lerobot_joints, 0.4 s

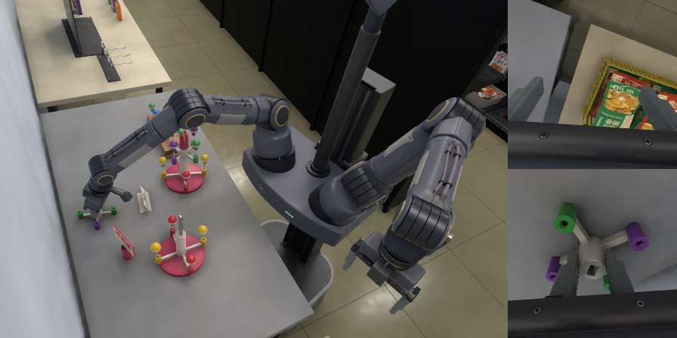R joints -2 68 -37 60 7 41 36, 642 -376 29, 16 -20 -97, 77 63 0, 29. L joints -8 3 -23 83 -18 89 -16, 380 402 394, 0 0 -100, 0 100 0, 110. Torso joints 555. Base. Camera 857 428 1068, -54 -44 -72, -73 67 13
{"right_j1.pos": -1.9, "right_j2.pos": 67.5, "right_j3.pos": -36.7, "right_j4.pos": 59.9, "right_j5.pos": 6.7, "right_j6.pos": 41.1, "right_j7.pos": 35.6, "right_grip.pos": 26, "left_j1.pos": -7.6, "left_j2.pos": 3.0, "left_j3.pos": -23.4, "left_j4.pos": 82.7, "left_j5.pos": -18.1, "left_j6.pos": 89.0, "left_j7.pos": -16.2, "left_grip.pos": 100, "t1.pos": 554.7, "forward.pos": 0.0, "left.pos": 0.0, "turn_left.pos": 0.0}

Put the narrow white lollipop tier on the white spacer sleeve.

{"right_j1.pos": -6.3, "right_j2.pos": 63.2, "right_j3.pos": -38.5, "right_j4.pos": 63.4, "right_j5.pos": 6.1, "right_j6.pos": 43.9, "right_j7.pos": 38.3, "right_grip.pos": 21, "left_j1.pos": -7.6, "left_j2.pos": 3.0, "left_j3.pos": -23.4, "left_j4.pos": 82.7, "left_j5.pos": -18.2, "left_j6.pos": 88.9, "left_j7.pos": -16.2, "left_grip.pos": 100, "t1.pos": 554.8, "forward.pos": -0.1, "left.pos": 0.1, "turn_left.pos": 0.0}
